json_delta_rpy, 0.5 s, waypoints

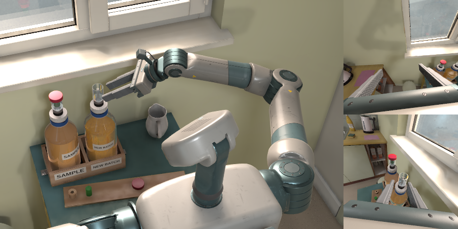R 683 46 350, 39 70 -60, 87 -49 0, 47. L 478 518 625, 79 15 -59, 15 -99 -5, 128. Base. Camera -583 375 1598, 64 -28 -72, -36 -93 5

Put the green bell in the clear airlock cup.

{"right": {"position": {"x": -74.7, "y": 10.3, "z": -106.9}, "rotation": {"roll": -0.3, "pitch": 0.4, "yaw": 1.8}, "grip": 0.29}, "left": {"position": {"x": 0.4, "y": 0.0, "z": -0.5}, "rotation": {"roll": 0.1, "pitch": 0.0, "yaw": 0.0}}, "base": {"forward": 0.1, "left": -0.1, "turn_left": 0.0}}
